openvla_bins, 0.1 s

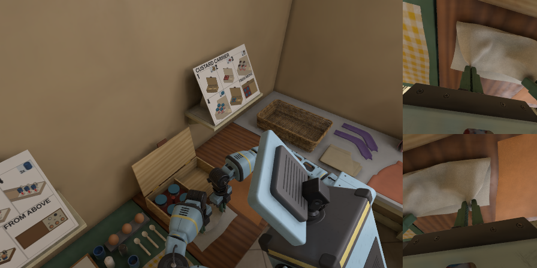R 103 364 1239, 12 82 56, 67 -48 57, 9. L 4 435 1151, 11 82 56, 66 -48 57, 2. Base. Camera 1141, 0 -76 -65

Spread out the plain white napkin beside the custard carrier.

132 133 128 131 126 130 12 132 132 128 131 125 131 0 128 128 128
